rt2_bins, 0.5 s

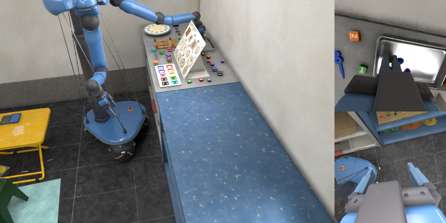R 259 -463 773, 40 16 -90, 38 -93 0, 94. L 677 570 812, 28 12 -95, 40 -92 0, 11. Base. Camera 972 -1713 1884, -21 74 -63, 97 24 -4

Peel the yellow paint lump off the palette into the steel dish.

0 128 128 128 128 128 128 0 128 128 125 128 128 128 255 128 128 128
